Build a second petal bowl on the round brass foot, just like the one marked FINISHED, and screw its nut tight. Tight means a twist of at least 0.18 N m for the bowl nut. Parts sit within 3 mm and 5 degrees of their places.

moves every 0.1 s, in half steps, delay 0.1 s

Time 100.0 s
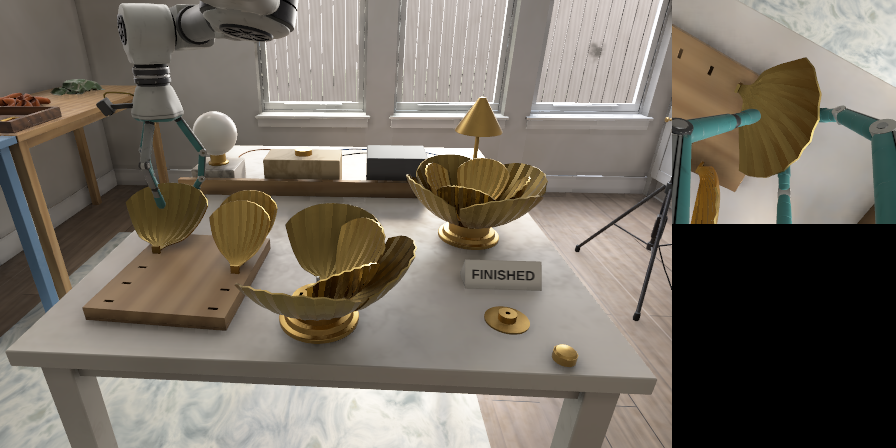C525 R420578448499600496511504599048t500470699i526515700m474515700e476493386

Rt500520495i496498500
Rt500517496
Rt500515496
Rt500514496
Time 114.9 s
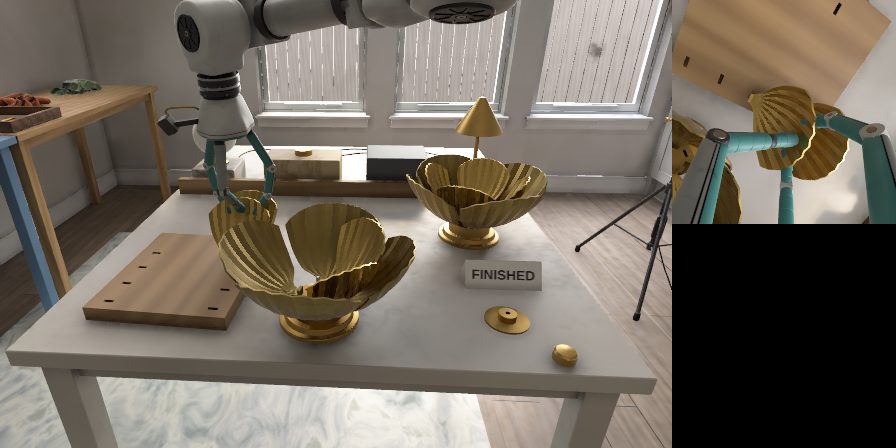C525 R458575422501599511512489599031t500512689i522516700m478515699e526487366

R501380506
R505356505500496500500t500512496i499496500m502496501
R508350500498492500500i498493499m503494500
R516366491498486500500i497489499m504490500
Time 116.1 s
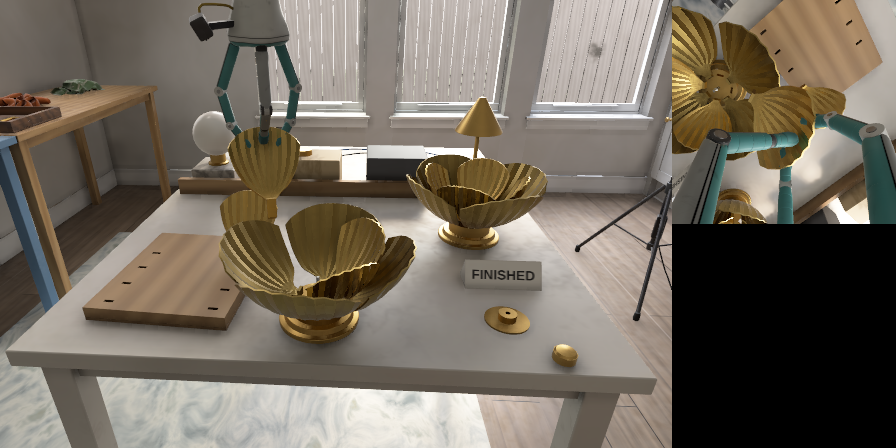C525 R476549409495599512466487593032t500512690i522516700m477515701e547476346

R538600467502468500500e543510421
R522576482502480500500e528502447
R510554490
R502530498500496500500
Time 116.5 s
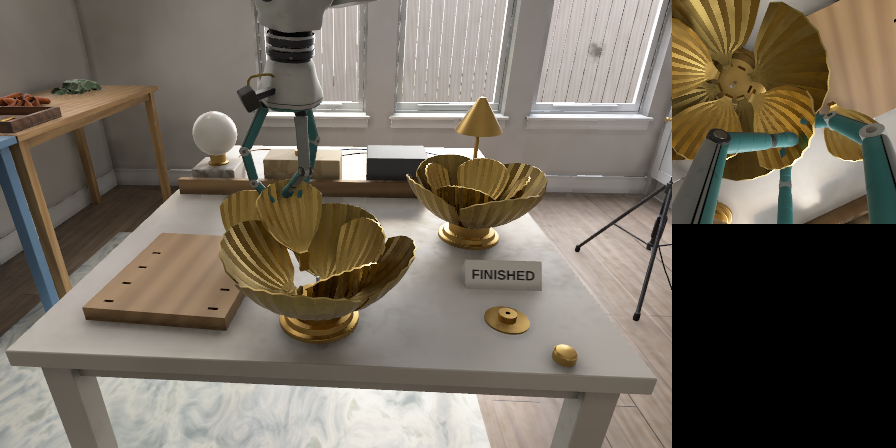C525 R482565404492599512449486585032t500512690i522516700m477515701e551478339

hold
hold
hold
hold
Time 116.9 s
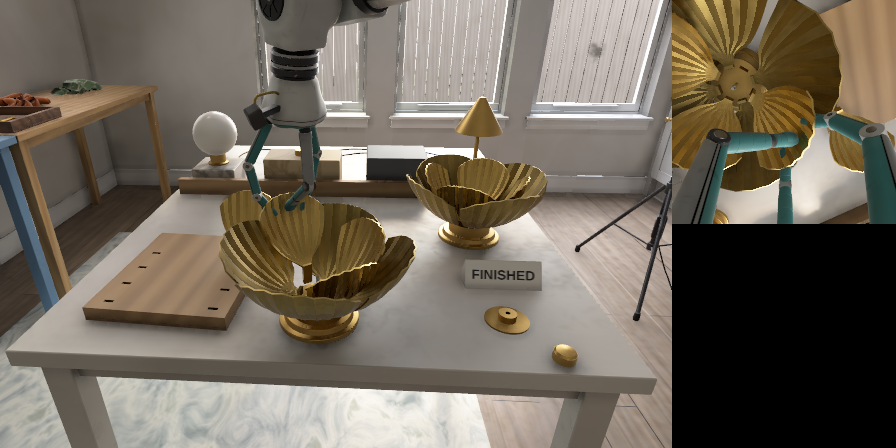C525 R483567403492599512448486584032t500512690i522516700m477515701e551478339

R499508504500500498500
R499512504
R497514503500502498500
R497512503
R497514503
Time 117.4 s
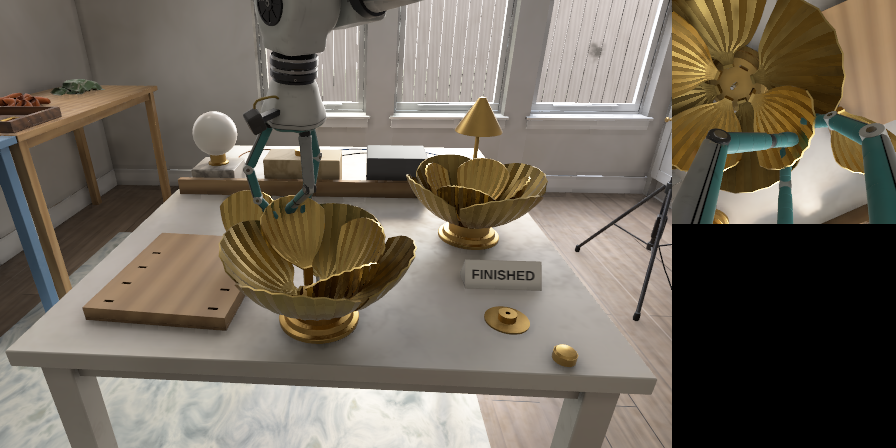C525 R483569404493599513449486585032t500512690i522516700m477515701e550479339

R500516502
R500518502
R500516502
R498516502
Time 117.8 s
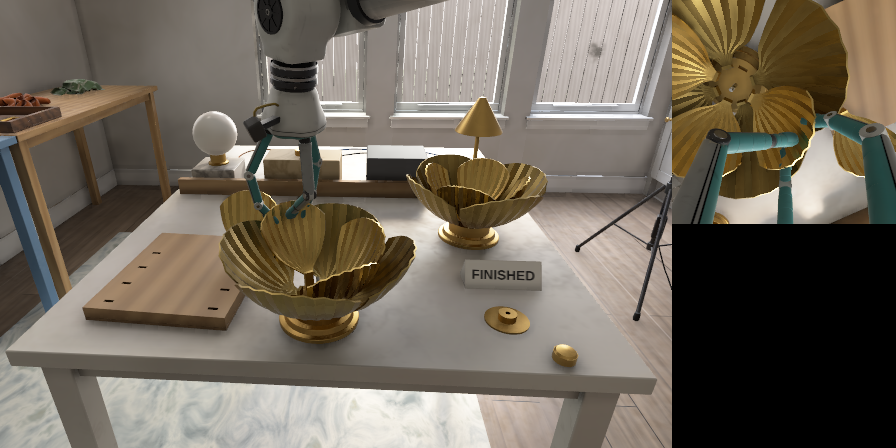C525 R483571403493599513449486585032t500512690i522516700m477515701e550480339

R498516502
R498516502
R498516502
R498516502
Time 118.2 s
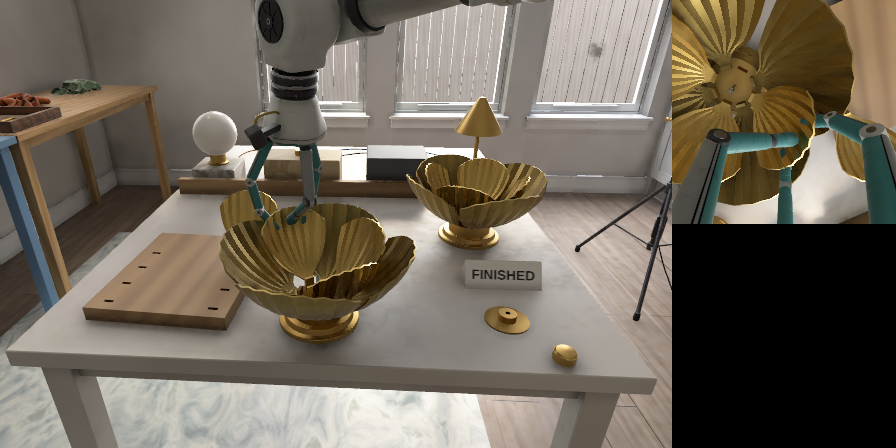C525 R483573403493599513449486585032t500512690i522516700m477515701e550481340

hold
hold
R498504502
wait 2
Rt500505498i499498500m501498500
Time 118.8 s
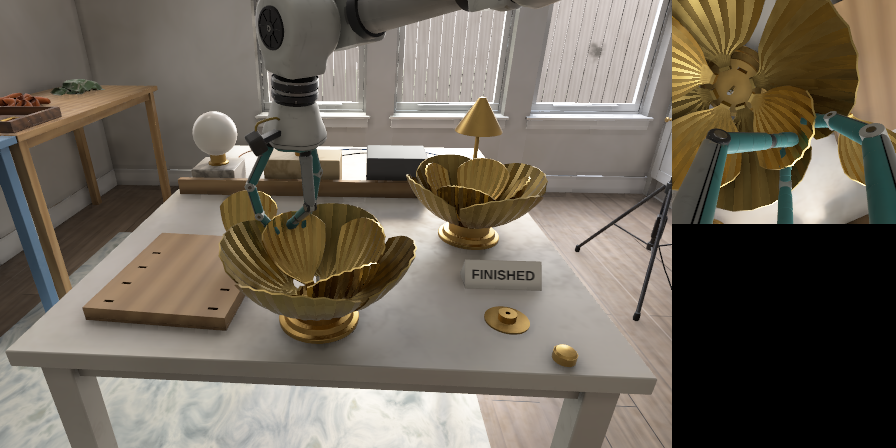C525 R483575403493599513449486585032t500512690i522516700m477515701e550481340

R497502503t500499500i500500501m500499500
R497502505i501500500m499500500
R494500507t500498500i501500499m498500499
R491484514t500498500i502500499m498500500
R484462525t500498500i503501500m497501500
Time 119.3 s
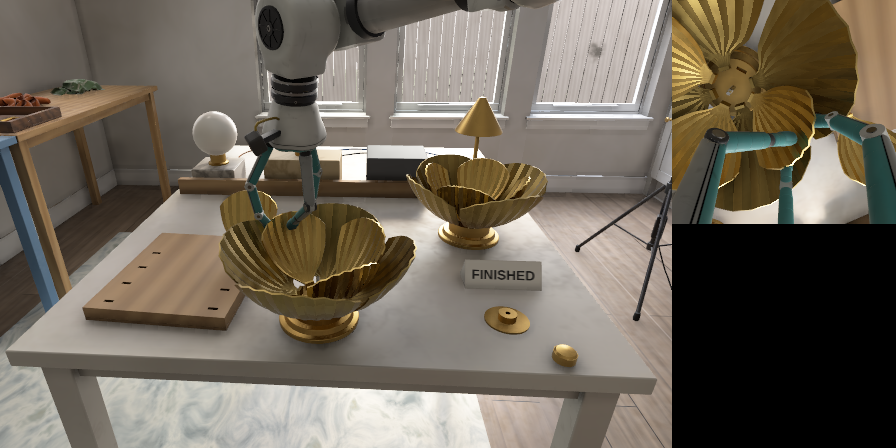C525 R483574404493599513449486585033t500509690i524517700m476517701e549481340

R472432545498504500500t500479505i507502500m494502500
R458414565498512500500t500469507i511504499m490504499
R442420590498530500500t500459507i513506499m488505499
R428442605496548499500t500475504i509504500m492503499
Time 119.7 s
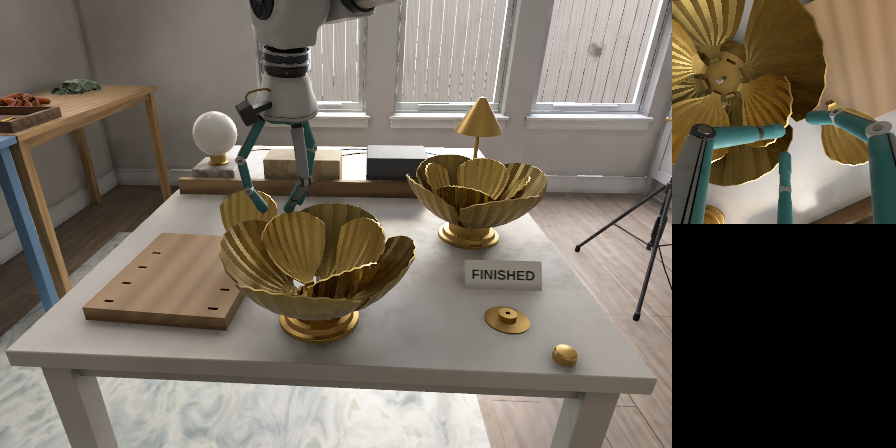C525 R478562411494599512452486587051t500481697i533520700m467520700e544479349

R420480614494566499500i503501500m498501500e425498592
R421510612496574499500i498498500m502499500
R432536596498568500500t500499500i497498500m504498500
R447548577500556500500i496497500m504498500
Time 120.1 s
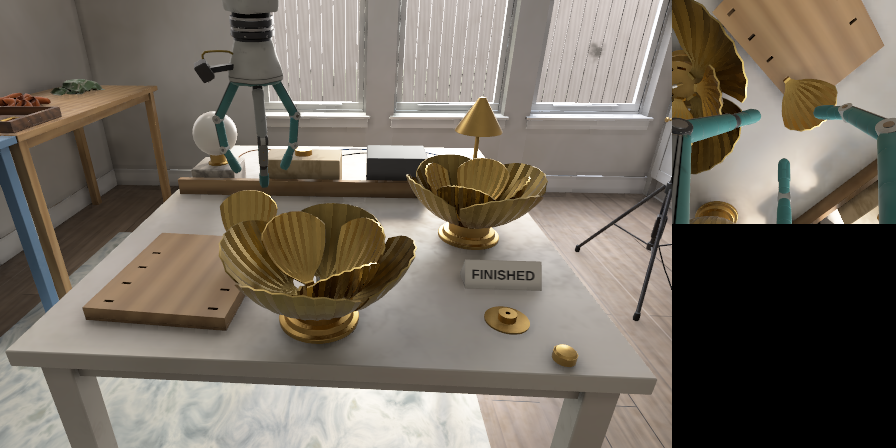C525 R465559430498599510488489599070t500463699i538522700m463522700e528480367

R467548550500538498500i496498500m503498500
R480542528500522498500i497498500
R491526512502510500500
R497514505502504500500
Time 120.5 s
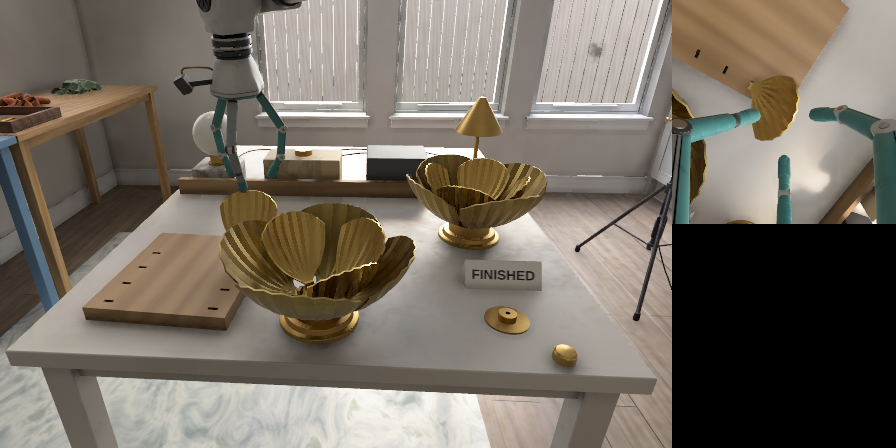C525 R460566438501600510510490599064t500462699i534520700m467520700e520484372

hold
hold
hold
R497520497
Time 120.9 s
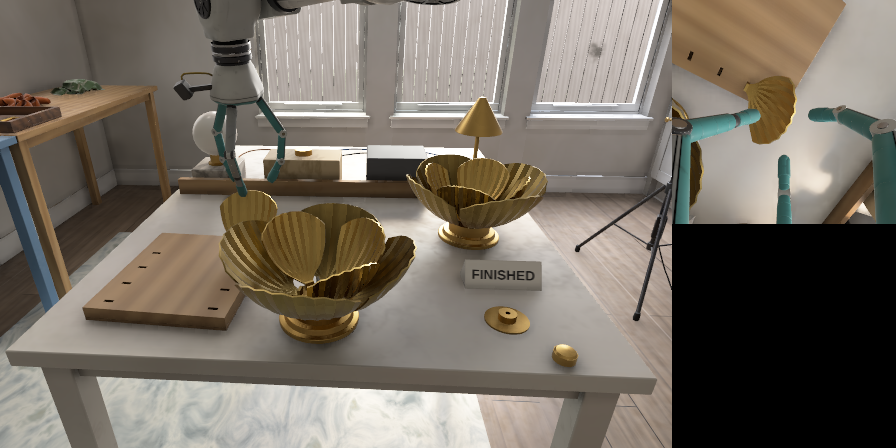C525 R460567438501599511511489599064t500462699i533519700m467519700e521484372

R496538491
R497550487
R497550487
R496540491
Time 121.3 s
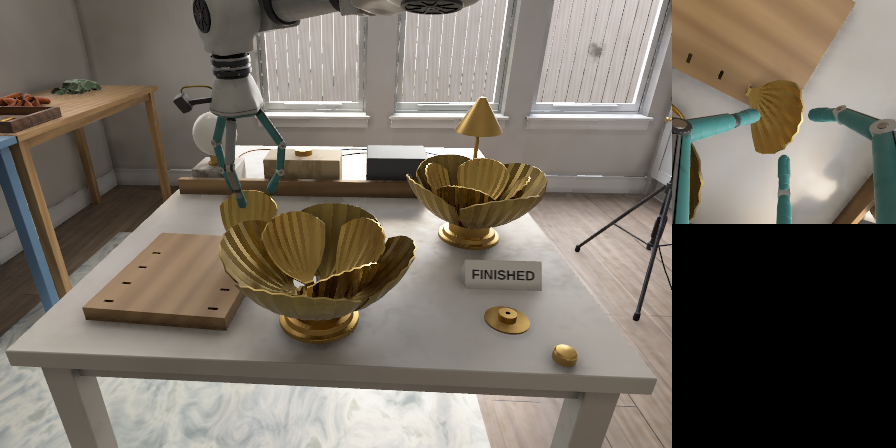C525 R460573436501599511511489599064t500462699i533519700m467519700e521487371

R497530493
hold
R498508502
hold
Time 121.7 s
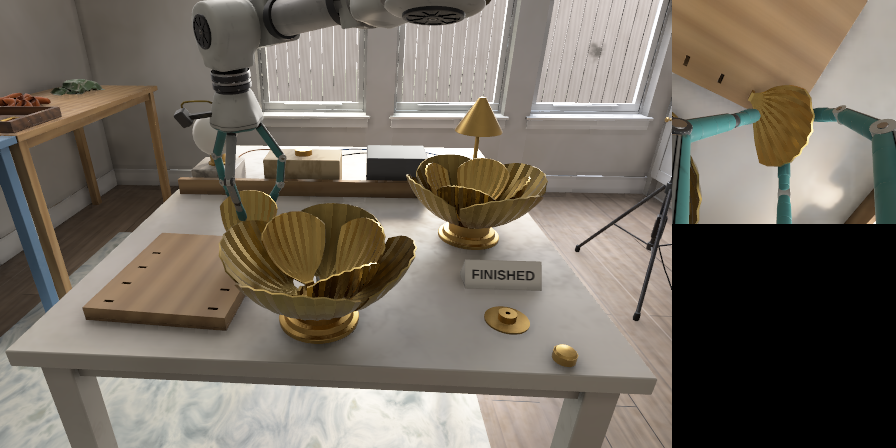C525 R460577435501599511511489599064t500462699i533519700m467519700e521488370

hold
Rt500509502i488493500m512493500
Rt500518497
Rt500520496
Rt500520494
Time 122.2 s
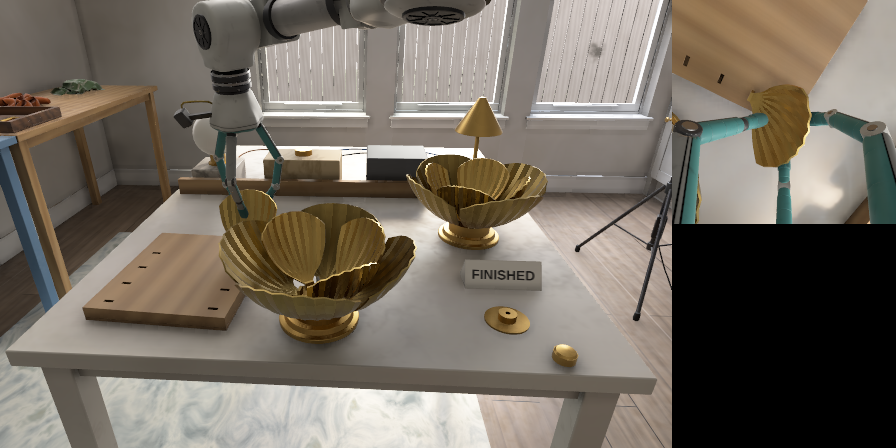C525 R460577435501599511511489599035t500480697i522513700m478513700e521488370

Rt500516496
Rt500514497
Rt500513497
Rt500513497
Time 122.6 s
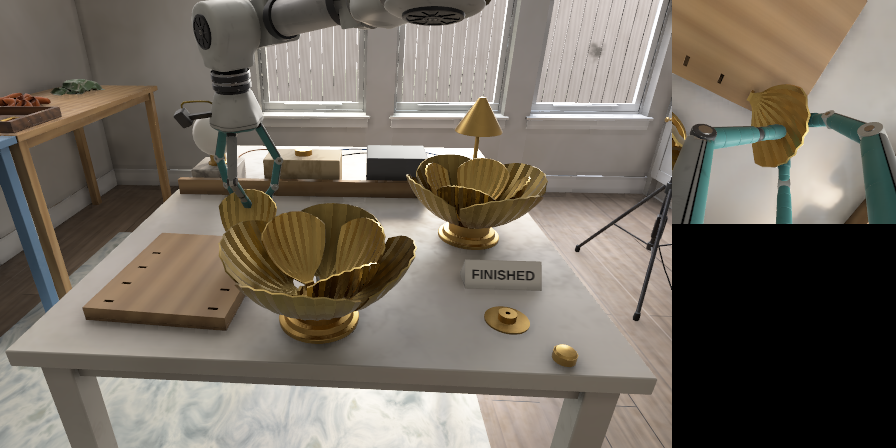C525 R460577435501599511511489599021t500500692i522513700m478513700e521488370

Rt500513496
Rt500513495i499499499m501499499
Rt500514494i498497498m502496498
Rt500515493i498493498m502493498
